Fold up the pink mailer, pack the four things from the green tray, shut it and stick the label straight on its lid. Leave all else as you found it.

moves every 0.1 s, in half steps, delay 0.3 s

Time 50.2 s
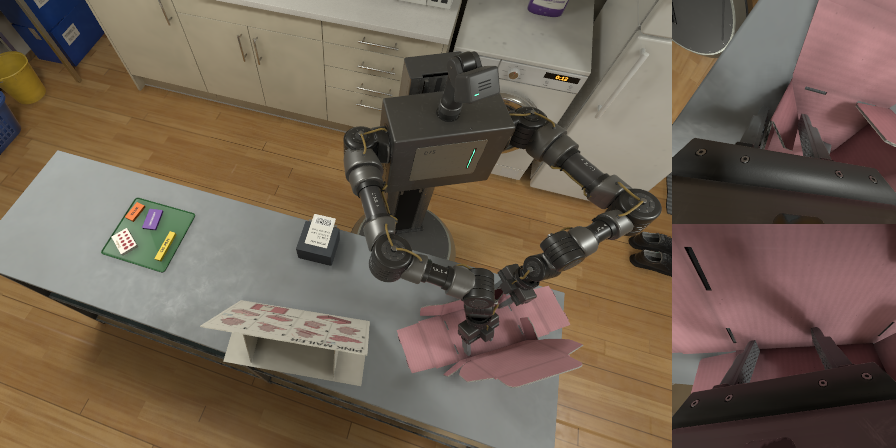C562 R601814309520591465587500550073e530741349 L619811345471595489532499405042e692738380

L547440493500504504515
L533440481502500499500e509444515
R500524500503500501493 L520450463502500496523e484436500
R498506501503498501500 L505464446501500495500
R494482501501496502479 L497478437501500495516e450464474
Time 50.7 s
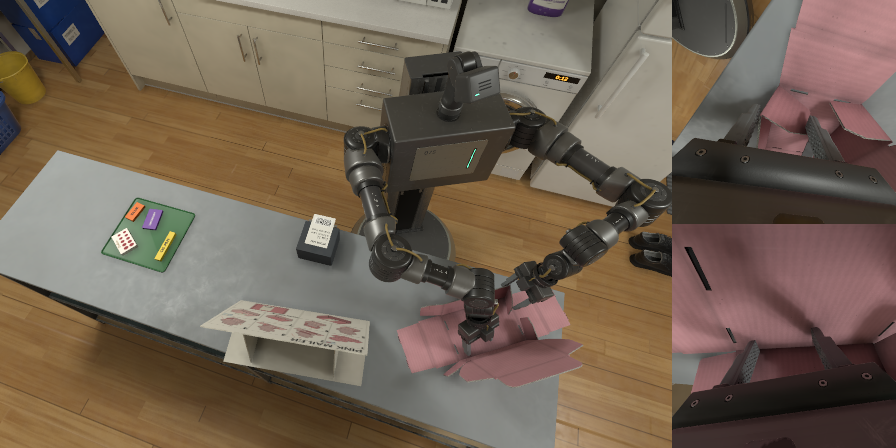C562 R601814309520592465587500550073e529741349 L628801344467594490528500404072e700733386

R479458503491482501500 L494500447501500495500e452478475
R457440509481466500485 L495520468500500496500
R437444516477454500500 L496530486
R433452512478448502486 L499532494
R430468500485446506500 L500532500
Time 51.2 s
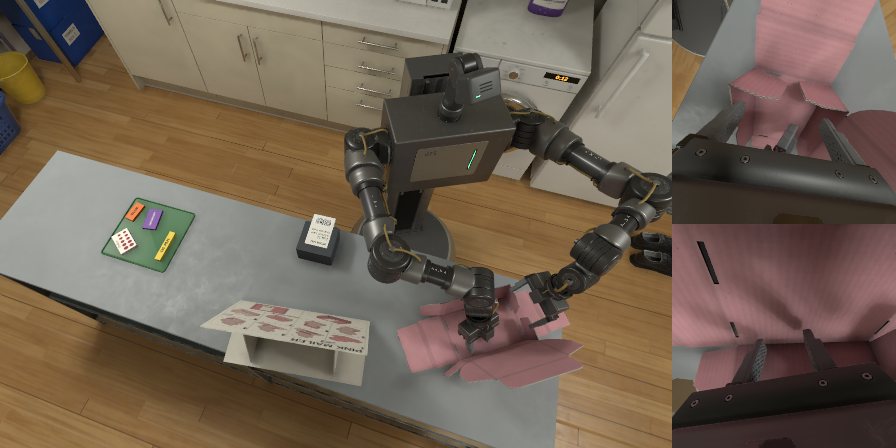C562 R599810310522591465584502555052e526738349 L630793331471595492527500404103e691722382

R429480486492446514487 L500530500
R425486479494444517500e429476514 L500518500
R424490478495444519489 L500508500500500500481
R428492468495444519500 L501502502
R439498460495446519500 L500504500500500500462
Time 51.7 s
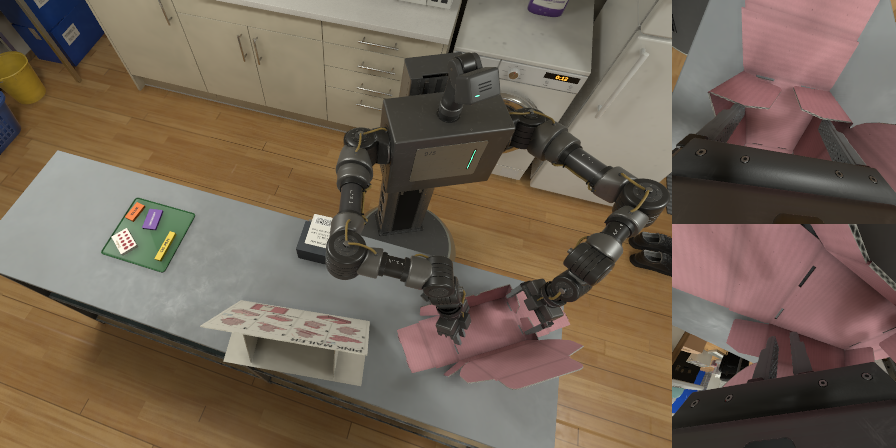C562 R582800311535586463551516585012e499733350 L629801329472596492528500404103e690726380

R463508438493450516500 L502506499
R489522418492454510500 L502506499
R508530407493458504500
R517532406495462499500
R533536422498468485500
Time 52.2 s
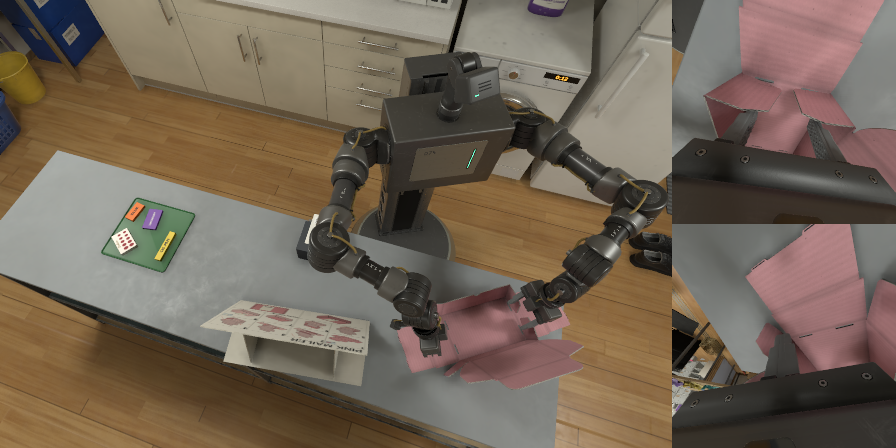C562 R565799301535591476502525597000e491728352 L629802329472596492528500404065e690727380

R551542444504476467500
R543532470506486471500
R519514489
hold
hold
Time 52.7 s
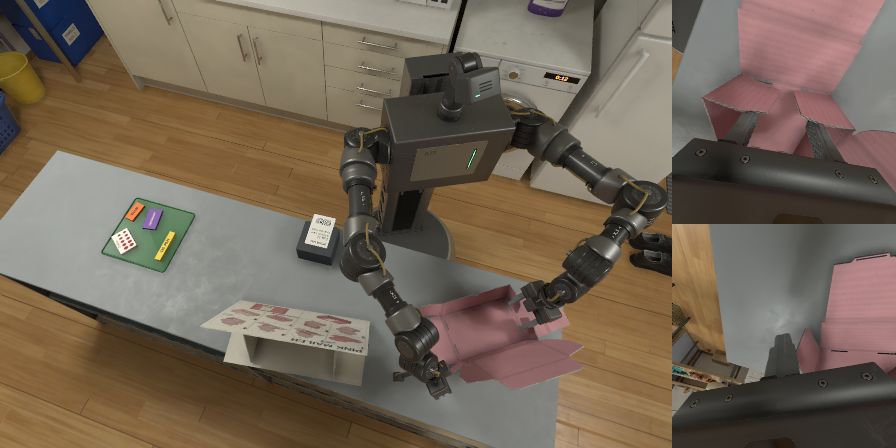C562 R571807280550586488474528592000e513738348 L629803329472596492528500404065e690728380

hold
hold
R499504498 L498500501
L499500503
hold
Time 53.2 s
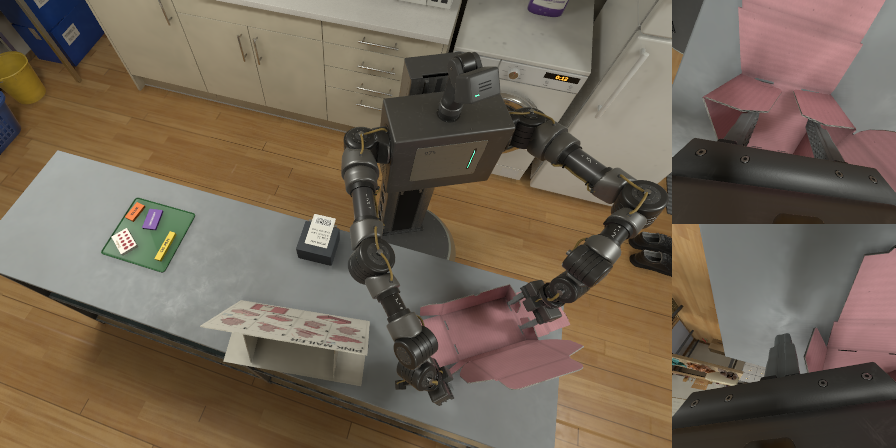C562 R574809279555583490473529592000e517741348 L629803329472596492527500404065e690728380

hold
hold
L501482502500500500503
L504464502500500500520
L509458504
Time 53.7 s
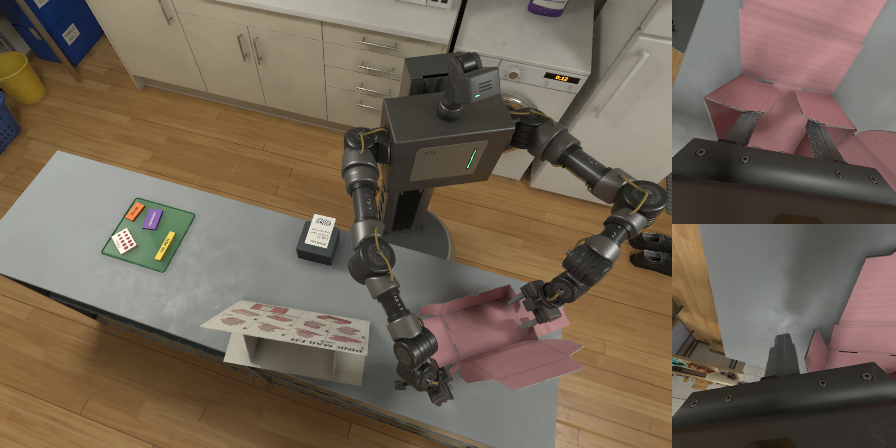C562 R574809279555583490473529592000e517741348 L629803330472596492527500404065e690728380

L516468507500500500524
L520478507
L520486507
L512494505
L504498502502502499500
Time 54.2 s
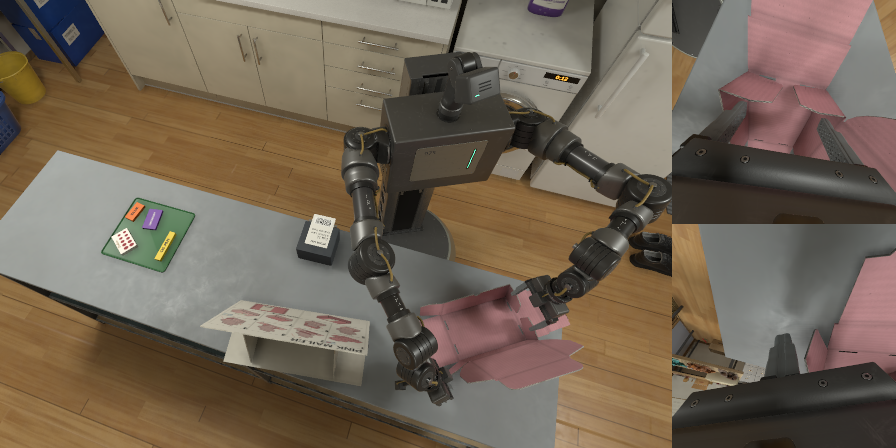C562 R574809279555583490473529592000e517741348 L631795331472596491528499404103e691724382

hold
hold
L501512502
L499524503
L499530503
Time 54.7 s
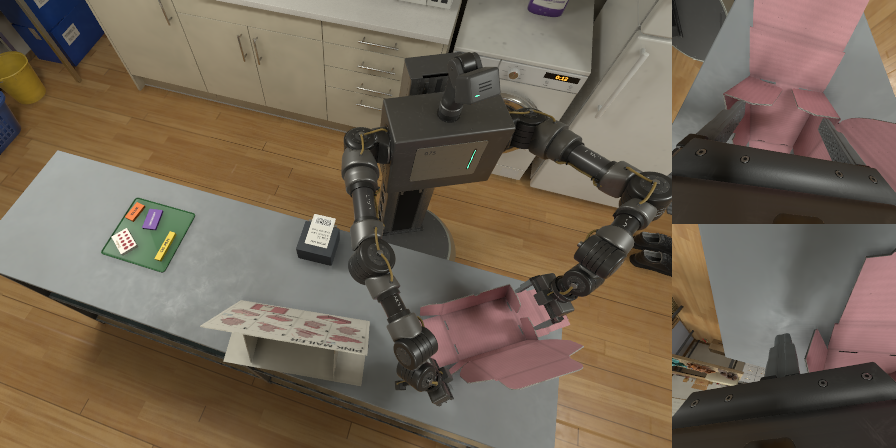C562 R574809279555583490473529592000e517741348 L634794331472596492527500404103e693722383

L498526501
L501526502
L503532501
L503534501
R502504496500500500500 L503534501501498497482
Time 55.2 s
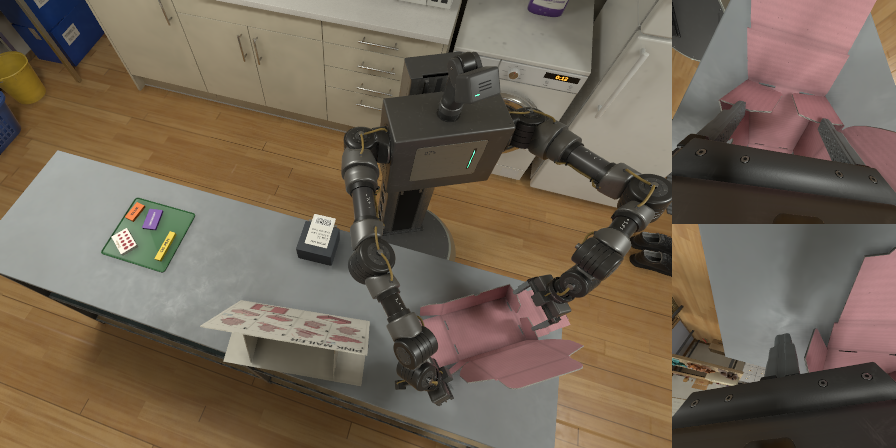C562 R574809279555583490473529592000e517741348 L633797332472596492527500404102e693725383

L503536498
L503538498501500497464
L503538498
hold
L505526501
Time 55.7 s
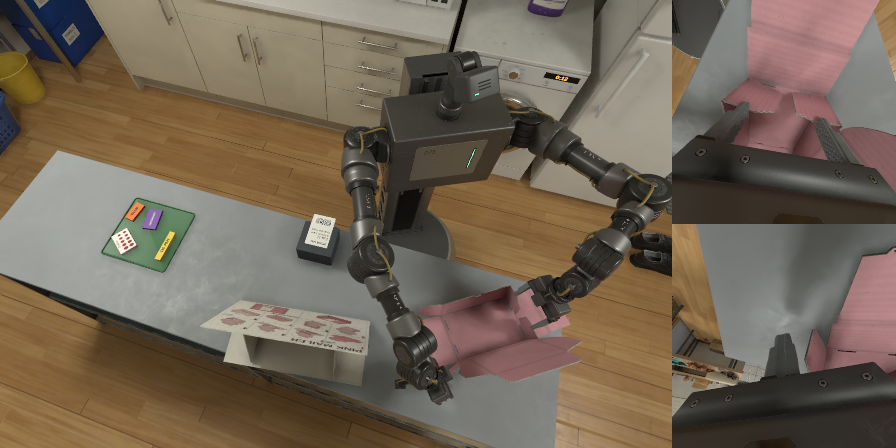C562 R574809279555583490473529592000e517741348 L633798332471595492527500404084e694726383

hold
hold
R520504514509496483500
R537506534518492471500
R520506553524494479500
R496504568526498496500
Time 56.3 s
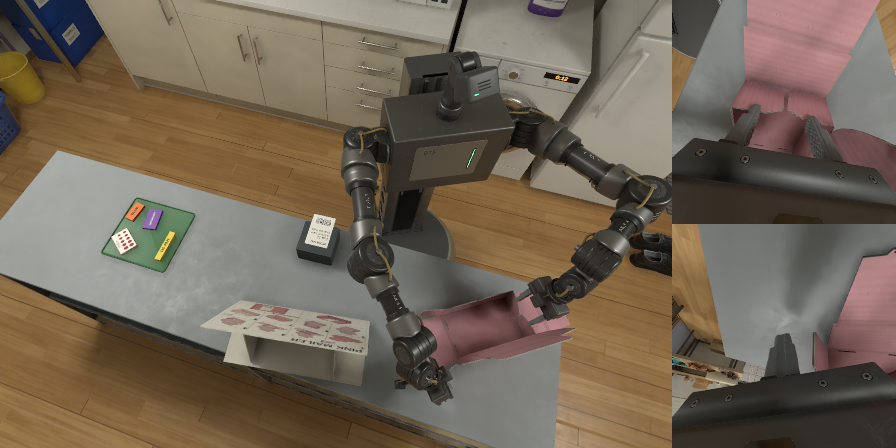C562 R573809279555583489474529592000e517741348 L633799331471595491527499404064e694727383

R483500573513500506500e409488503
R484500575497502511500
R496500568478502511500
R511502558464504510500
R530502550458506511500
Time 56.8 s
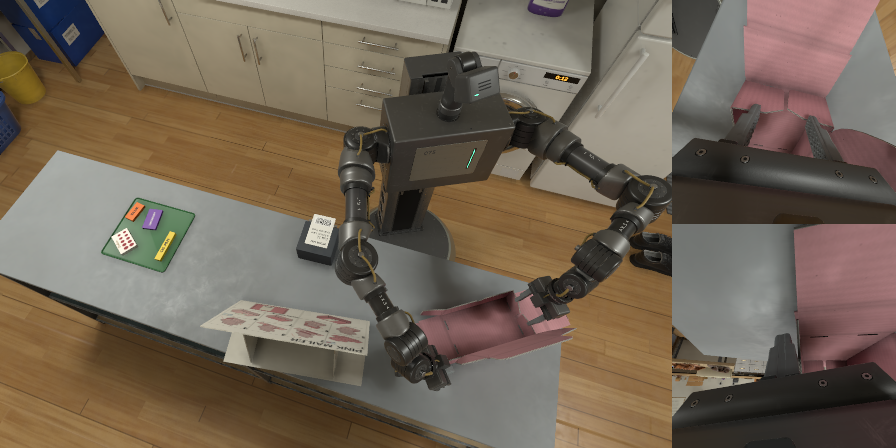C562 R576810293564577504474517595000e505744348 L633799331470595491527499404064e694727383

R541502541459508513500
R556504527462512518500
R566508517467516522500
R571506498473516521500
R565506480481514518500
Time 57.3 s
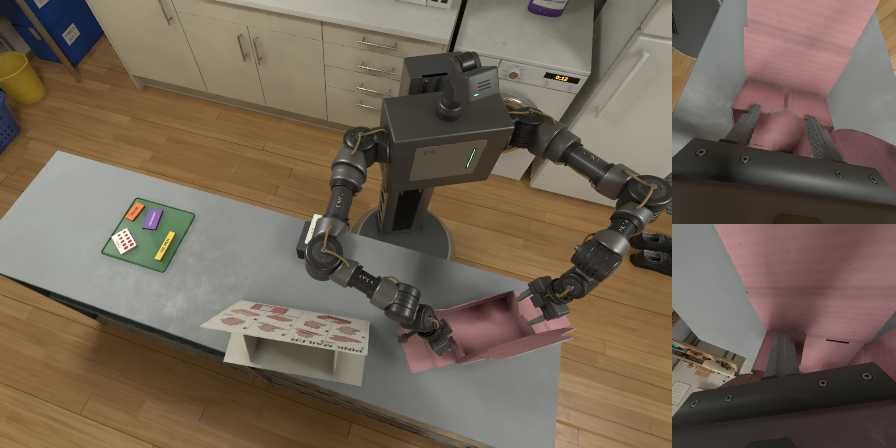C562 R579809308555580476476543587000e487745352 L633799331471595491527499404064e694727383

R549506469490510515500
R533504466499506510500
R518502475
R508502486501502502500
hold
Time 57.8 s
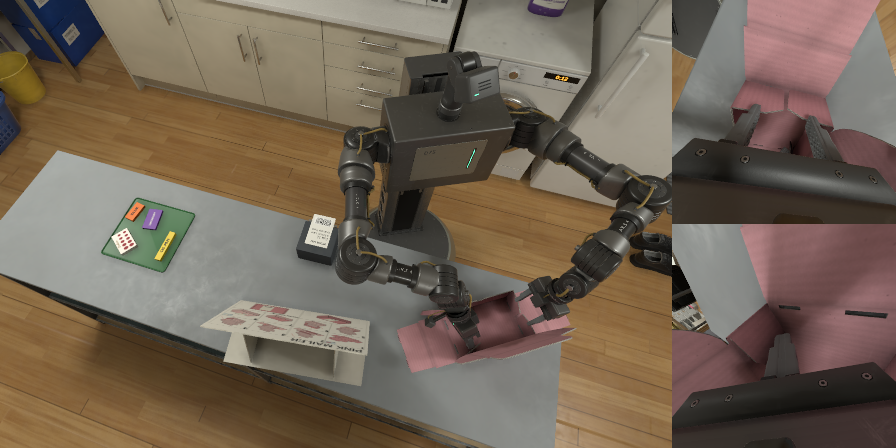C562 R595810308537580453478557579000e509742348 L633799331471595491527499404064e694727383

hold
R481496518512496497500e470486501
R459492545525494495500
R444490563534494494500
R438494567537494496500
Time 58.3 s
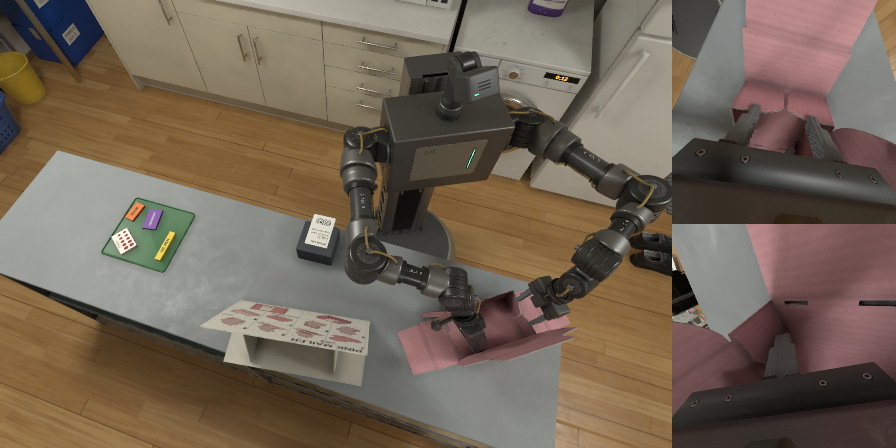C562 R597810305535581453477556580000e514741348 L633799331471595491528499404064e694727383

R423500546537494499500
R405504524532496502500
R393508512527498503500
R392508513524498505500e423490523
R403506536522500506500
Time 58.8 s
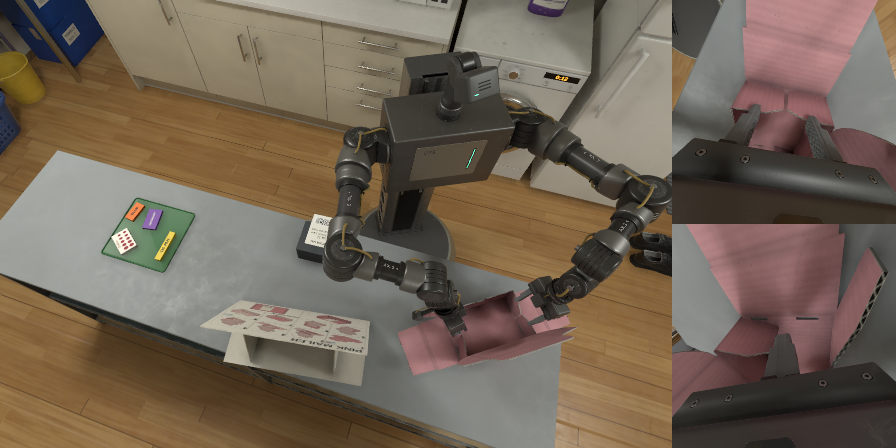C562 R582808319540589478475534591000e497739349 L633799331471595491527499404064e694727383

R421502563522500506500
R446502585522500506500
R473502592520500507500
R519504575
R552504548506498503523
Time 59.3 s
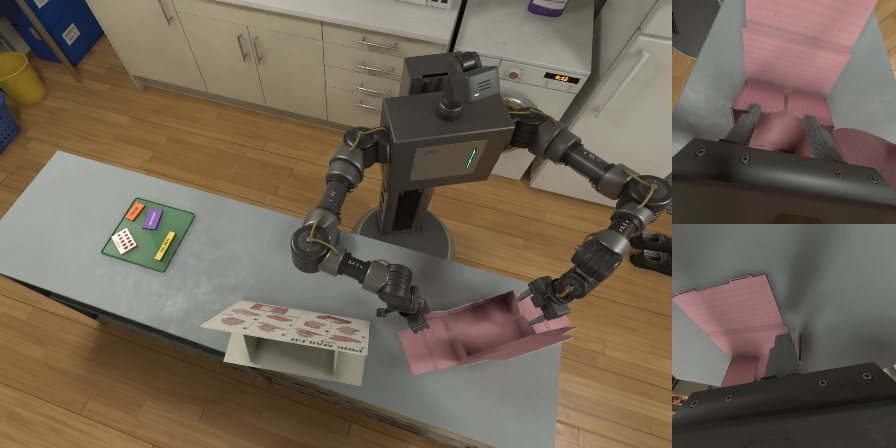C562 R557809328537593497474514595000e477738355 L633799331471595491527499404064e694727383

R549504515
R526504489503500501540
R510504473502500499538
R510502466502500499540
R520504456500500500526e527490491
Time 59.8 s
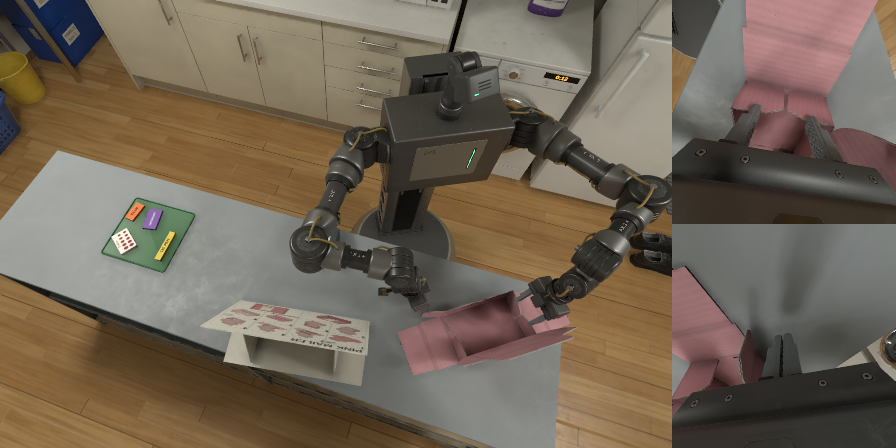C562 R560809344534594505473504596009e478738355 L633799331471595491527499404064e694727383

R534504447497500499500
R553504452
R569504468501500502495
R580506490505500504500
R579506507506500506472
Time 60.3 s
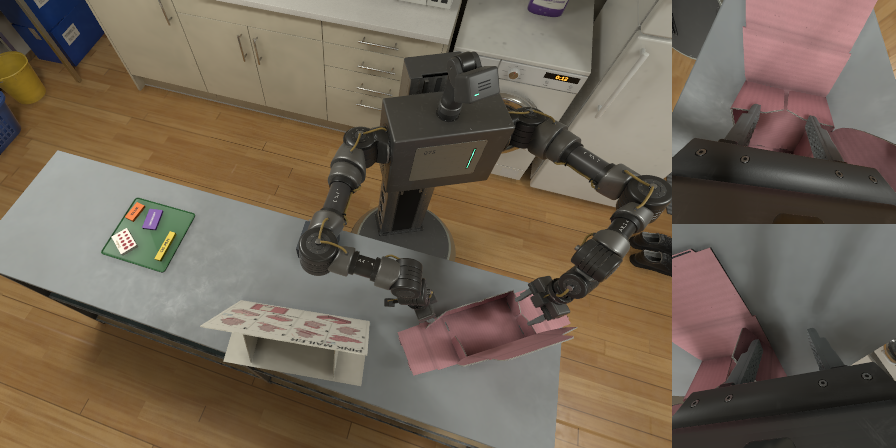C562 R565810335534594505473504596063e485737353 L633799331471595491527499404064e694727383

R567506519504500507500
R548504518500500504467
R530502512
R518504508
R509502504
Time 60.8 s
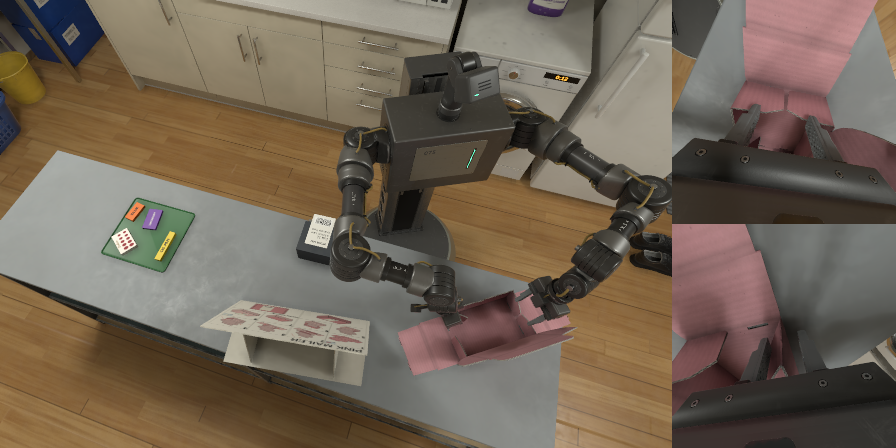C562 R583811334531595508473500596035e505737349 L633799331471595491527499404064e694727383

R504502502503500501500
R503502501
hold
R501502497500500500500
hold
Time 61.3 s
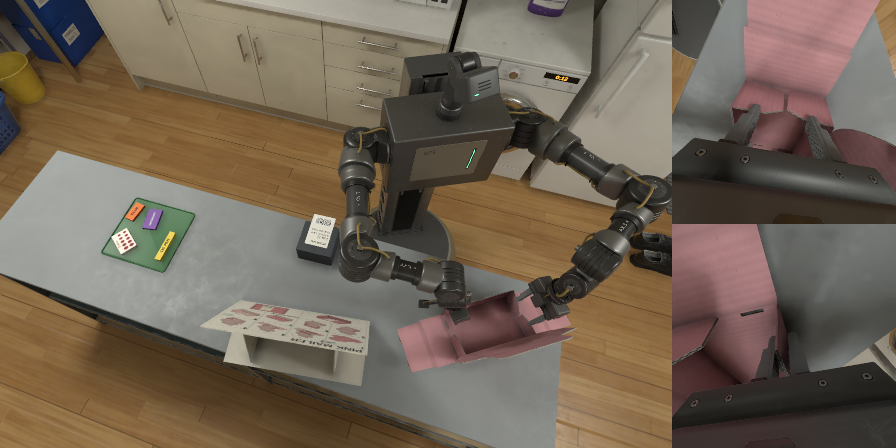C562 R587811336530595508473500596013e509737348 L633799331471595491527499404064e694727383

hold
L503526501
R501502497500500500529
hold
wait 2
R501500497502500499511
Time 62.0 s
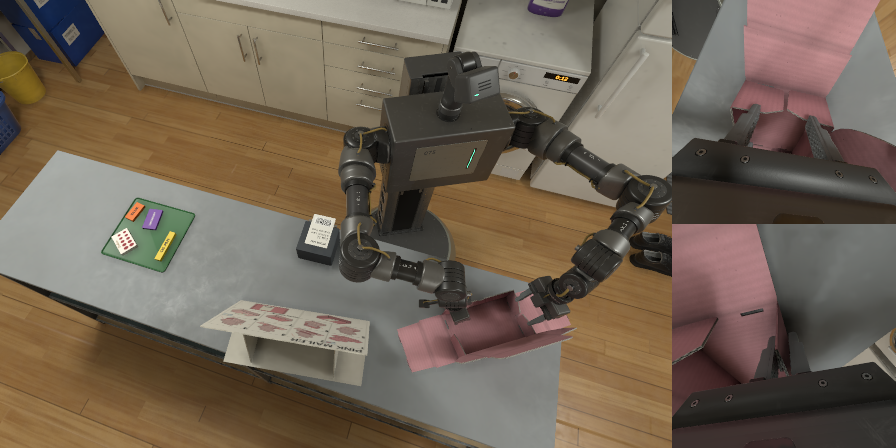C562 R587811336530595507474501596022e509737348 L633799331471595491527499404064e694727383

R486490488502498496500
R466474474503498494505
R455454466
R457440470501500497494e464454510
R459440471495486503500e479436512
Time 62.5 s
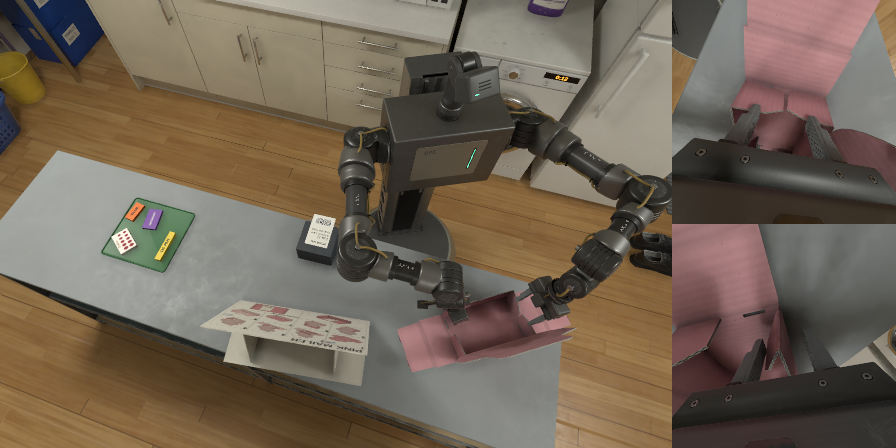C562 R585809335531595508473500596058e508737348 L633799331471595491527499404064e694727383

R456452468487470510486e493422516
R454470465480456514500e509426515
R453484463477448516492
R455492464475446517500
R455494464475444517493
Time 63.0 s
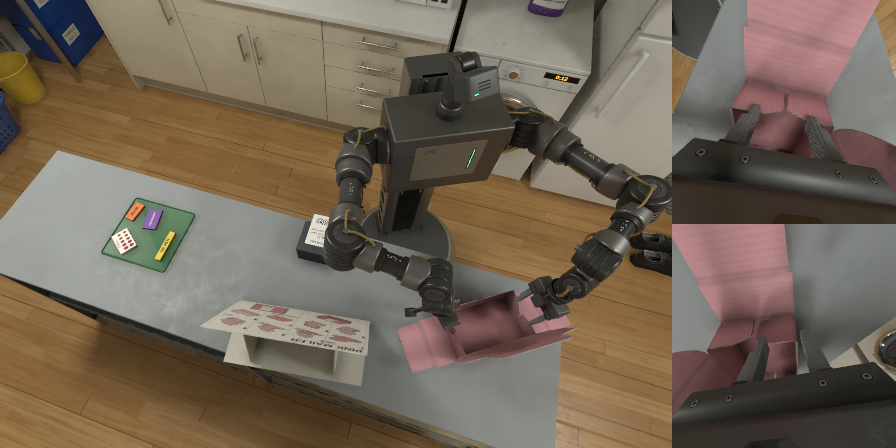C562 R573795327528596507459505591044e500724351 L633799331471595491527499404064e694727383

R455492464475444517500
R455492464475446517492
R457496463475446517500
R457504463475444517492
R457518463475446517500
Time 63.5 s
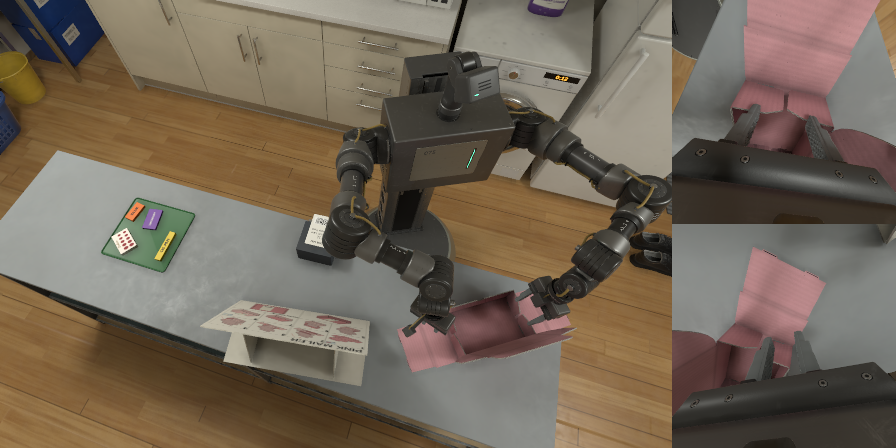C562 R561792319513599495420513558023e501712354 L633799331471595491527499404064e694727383

R457530463475446517494e478496506
R458540464475446517500
R460542463475444517495
R465548465477450516500
R468556470479456512500
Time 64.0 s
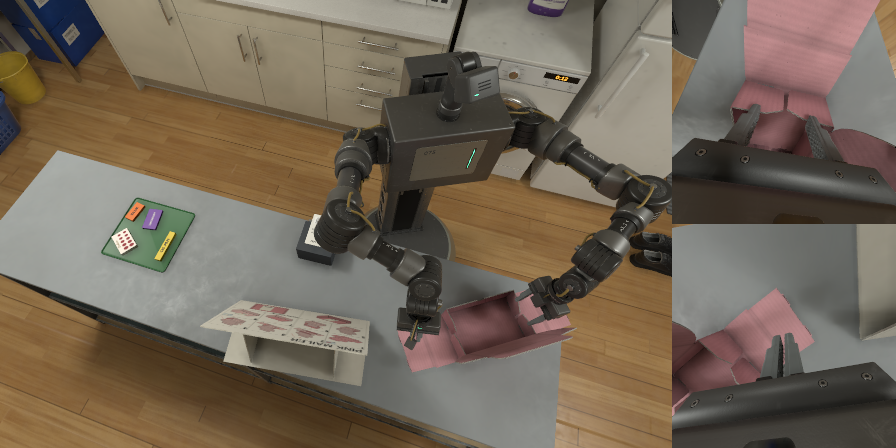C562 R549795310505597477401507509005e497709356 L633799331471595491527499404064e694727383

R482562481488472507500e473546490
R492564491e483554487
R501544495e494540490
Re498516497
R501504497
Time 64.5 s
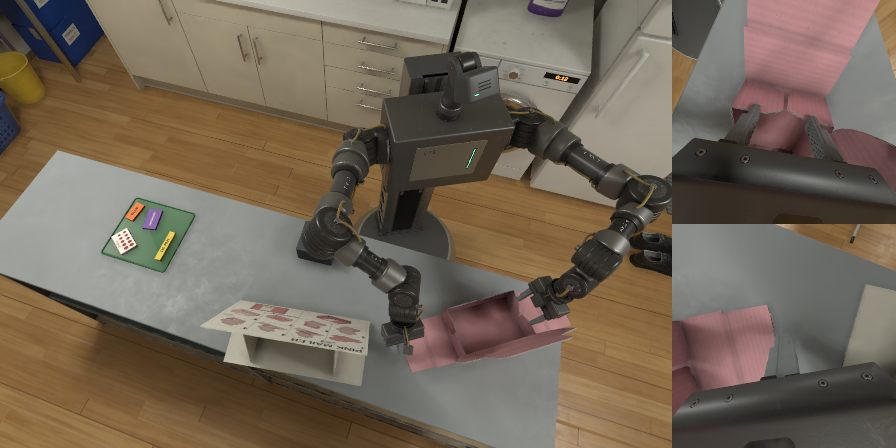C562 R541809303505593463404495473000e490716355 L633799331471595491527499404064e694727383

hold
R501502497500500500500
hold
R501508497
R501518497
R501524497
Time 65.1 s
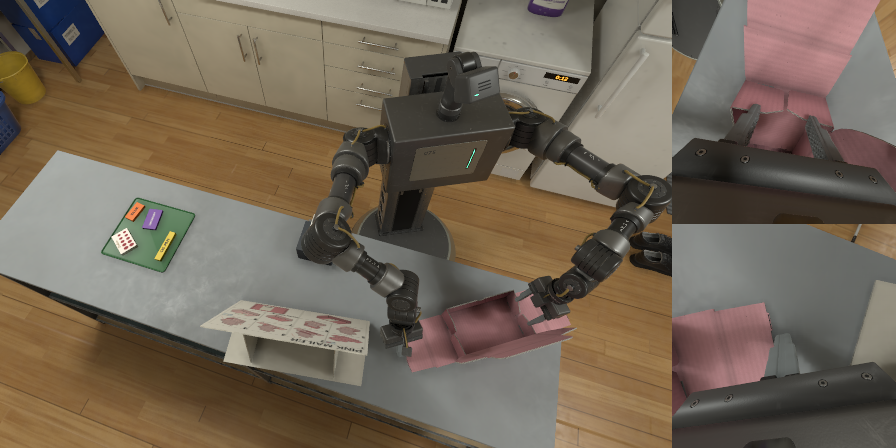C562 R541813303506593463404495473000e489721354 L633799331471595491527499404064e694727383

R502516499
hold
R507508500
R513508502
R517508501
